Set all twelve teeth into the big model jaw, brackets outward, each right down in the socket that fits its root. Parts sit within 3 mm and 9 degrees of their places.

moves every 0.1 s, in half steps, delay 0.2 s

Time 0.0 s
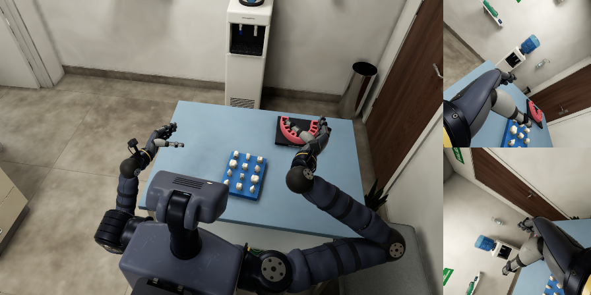C549 R567667425474499596596513526096t515488623i521606624m504606625r487607622l472604602e617706345 L461722462594505533534495406096t515512623i521394624m504394625r487393622l472396602e408788384

hold
R500496500 L500496500
R500484500e500486500 L500486500e500486500
R500470500e500470500 L500470500e499470497
R498458499e500458500 L500456500e500458500
R499448497e498452503 L499448497e499454509
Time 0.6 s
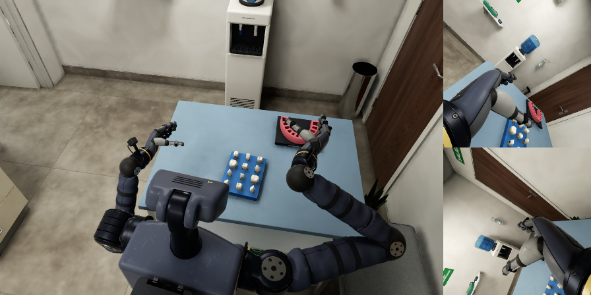C549 R567664425474499596596513526096t515488623i521606624m504606625r487607622l472604602e617703346 L461718462594505533534495406096t515512623i521394624m504394625r487393622l472396602e408785384

R500448500e498454503 L501448498e501454510
R500454500e499456502 L500454500e501456503
R500458500e500458500 L499458502e500456500
R500458500e501458498 L500458500e498458499
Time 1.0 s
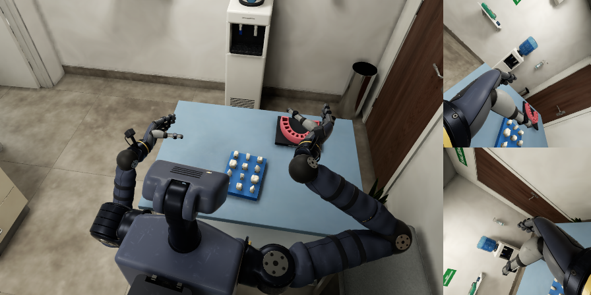C549 R567653425474499596596513526096t515488623i521606624m504606625r487607622l472604602e617693346 L461707462594505533534495406096t515512623i521394624m504394625r487393622l472396602e409775386

R500456500e500458500 L500456500e500458500
R500458500e500458500 L500458500e501458498
R500458500e500458500 L500458500e501458498
R500458500e501458498 L500460500e499458497
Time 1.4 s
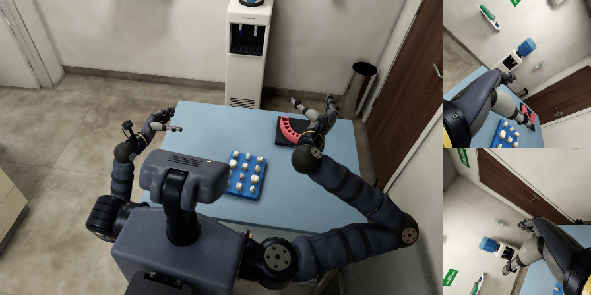C549 R567644425474499596596513526096t515488623i521606624m504606625r487607622l472604602e617684346 L461698462594505533534495406096t515512623i521394624m504394625r487393622l472396602e408766386

R500462500e500460496 L500464500e500460493
R498474499e503466492 L498474499e500466486
R498488499 L498486499e500482488
hold
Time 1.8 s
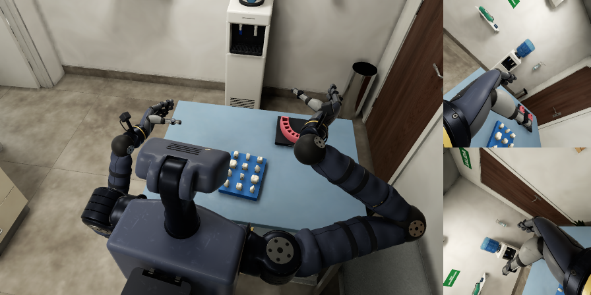C549 R567636425474499596596513526096t515488623i521606624m504606625r487607622l472604602e617675346 L461691462594505533534495406096t515512623i521394624m504394625r487393622l472396602e408757384

R502500501 L502500501
hold
hold
hold
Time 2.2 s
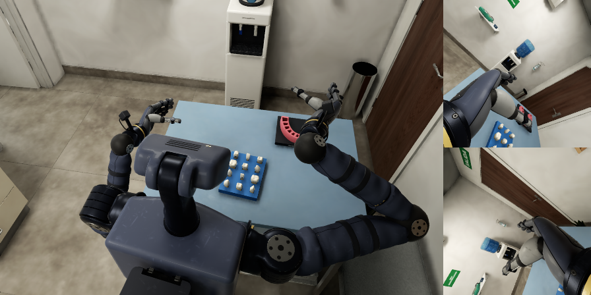C549 R567636425474499596596513526096t515488623i521606624m504606625r487607622l472604602e617675345 L461690462594505533534495406096t515512623i521394624m504394625r487393622l472396602e409757384

B500500503
B500500509
B501500517
B501500525
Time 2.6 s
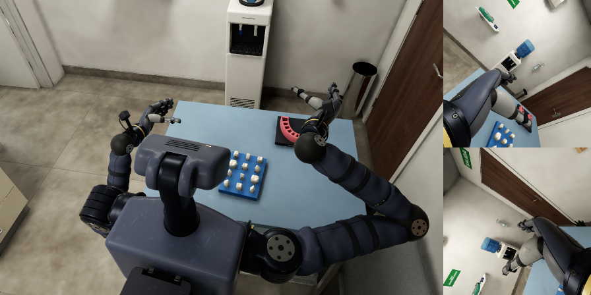C549 R567636426473499596595513527096t515488623i521606624m504606625r487607622l472604602e617675347 L460690462594505534535495406096t515512623i521394624m504394625r487393622l472396602e408757383

R496500502 L497500501 B501500532
B501500538
L497500498 B502500544
B502500550
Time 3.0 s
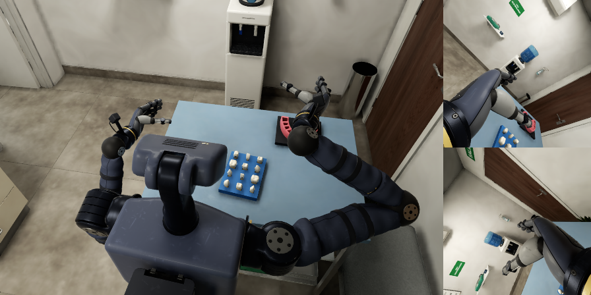C549 R557636434464499593593513536096t515488623i521606624m504606625r487607622l472604602e614675360 L448690460590505543543495410096t515512623i521394624m504394625r487393622l472396602e403757377

B502500557
B502500562
R497498501 B502500567
B502500571
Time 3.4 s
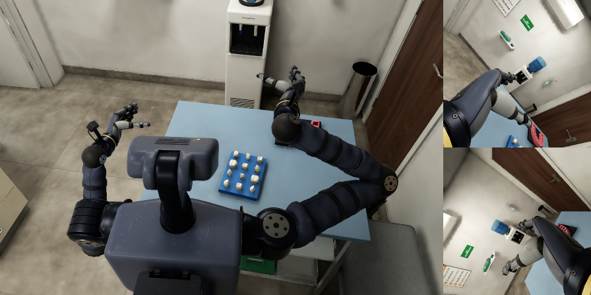C549 R538636447449499586585513550096t515488623i521606624m504606625r487607622l472604602e607675382 L426690454582505557557495418096t515512623i521394624m504394625r487393622l472396602e396757364

L498500499 B503500575
R498500499 B503500578
L498500499 B503500581
B503500583
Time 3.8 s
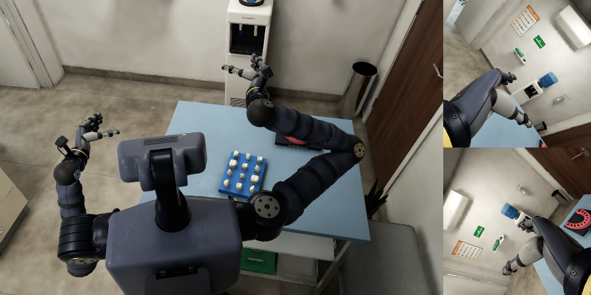C549 R510636458432499573572513568096t515488623i521606624m504606625r487607622l472604602e591675411 L399690440568505573574495432096t515512623i521394624m504394625r487393622l472396602e389757346

B503500584
B503500586
B503500586
B503500586
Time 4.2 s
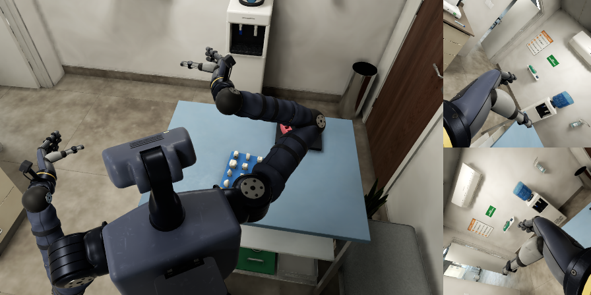C549 R476636463416499554553513584096t515488623i521606624m504606625r487607622l472604602e566675437 L373690418547505588588495453096t515512623i521394624m504394625r487393622l472396602e387757325

B503500585
B503500584
B503500581
B503500578
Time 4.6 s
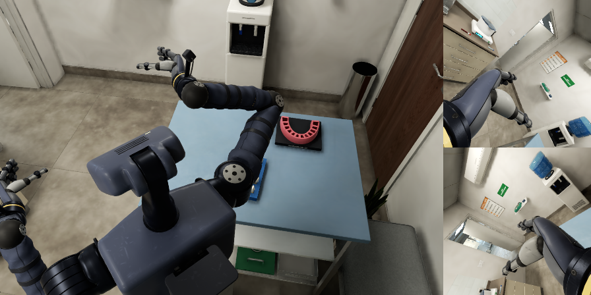C549 R441636459405499531531513594096t515488623i521606624m504606625r487607622l472604602e536675457 L353690390524505597597495476096t515512623i521394624m504394625r487393622l472396602e390757303

B503500574
B502500570
B502500566
B502500561
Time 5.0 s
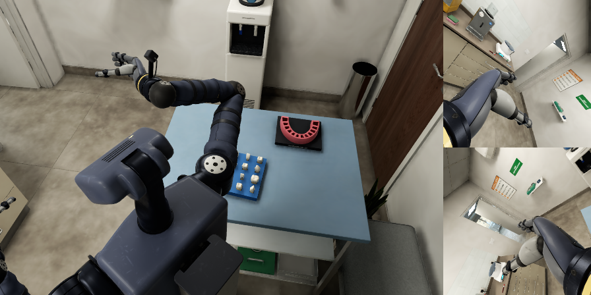C549 R413636449400499509509513599096t515488623i521606624m504606625r487607622l472604602e505675467 L341691362502505600600495498096t515512623i521394624m504394625r487393622l472396602e397757285

B502500556
R502500501 B502500549
L501500503 B502500543
B502500536
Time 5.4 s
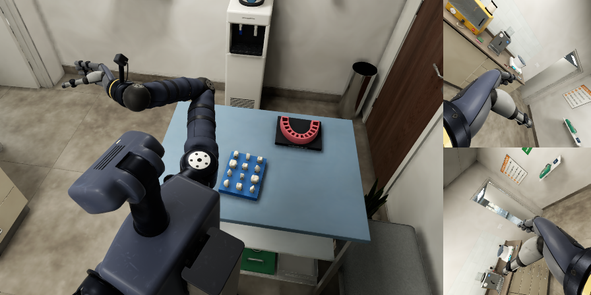C549 R393636436400499492492513599096t515488623i521606624m504606625r487607622l472604602e481675471 L337690339485505599599495515096t515512623i521394624m504394625r487393622l472396602e405757273

B501500530
R502500501 B501500523
L502498501 B501500516
R503500502 L501498503 B500500508
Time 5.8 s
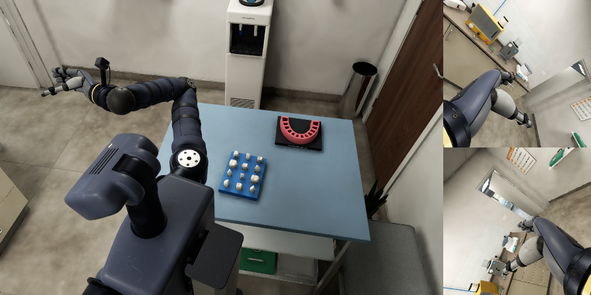C549 R383636429401499483483513598096t515488623i521606624m504606625r487607622l472604602e467675471 L337691326476505597597495524096t515512623i521394624m504394625r487393622l472396602e410757267

B497500505
B489500509
B478500518
B466499528
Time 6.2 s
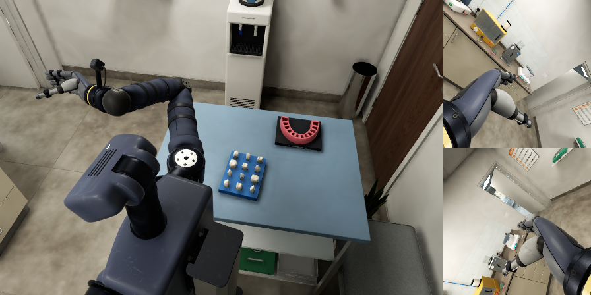C549 R382636427402499480480513597096t515488623i521606624m504606625r487607622l472604602e466675470 L338691323473505596596495527096t515512623i521394624m504394625r487393622l472396602e413757265

R510494492 L510496492 B455499537
B446498545
R507496497 L507498497 B440497550
B436497554
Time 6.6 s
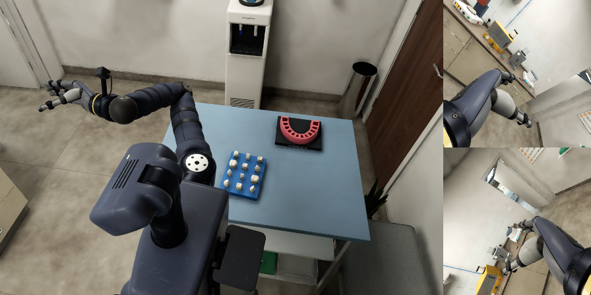C549 R390636410405499470470513595096t515488623i521606624m504606625r487607622l472604602e468675463 L357691302463505593593495537096t515512623i521394624m504394625r487393622l472396602e438757253

B434497554
R502500501 L502498501 B434497555
B437497553
B442497548
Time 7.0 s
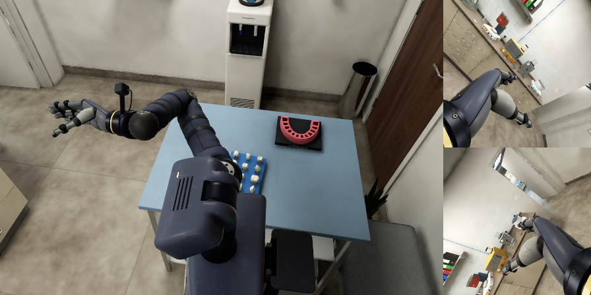C549 R405636387411499455455513588096t515488623i521606624m504606625r487607622l472604602e473675452 L390690275449505586586495552096t515512623i521394624m504394625r487393622l472396602e478757240

B450498542
B460499533
R492502505 B471499524
B482499516
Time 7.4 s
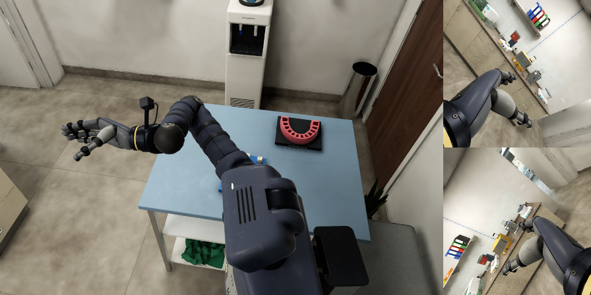C549 R420635371417499444444513582096t515488623i521606624m504606625r487607622l472604602e478675444 L420690259438505578578495562096t515512623i521394624m504394625r487393622l472396602e510757235

R493504503 L491502504 B493500505
B499500494
B501500484
L499502502 B501500474
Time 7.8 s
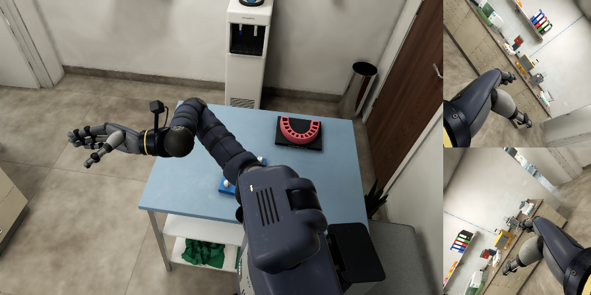C549 R423636369418499442443513581096t515488623i521606624m504606625r487607622l472604602e481675444 L425690257436505577577495564096t515512623i521394624m504394625r487393622l472396602e516757235

R505498503 L503498502 B500500463
L503498502 B500500454
B500500446
R499500502 L498500503 B500500439
